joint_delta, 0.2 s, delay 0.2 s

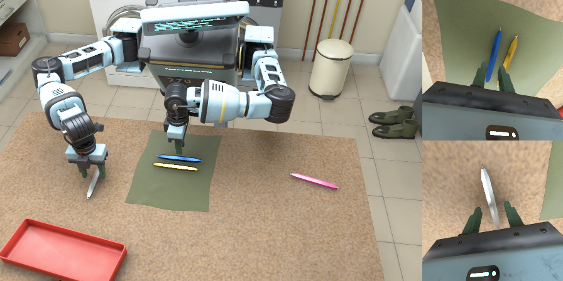R joints 135 39 -97 84 97 -90 42, 597 -245 34, 0 0 -100, -5 100 0, 50. L joints 132 16 -84 99 98 -97 -7, 472 16 66, 0 0 -100, 100 -2 0, 26. Torso joints 278. Base. Camera 1357 225 995, -70 -8 -70, -12 99 1

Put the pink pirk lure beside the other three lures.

R483503497505490518500460 L500653524573516470401524 B500500500
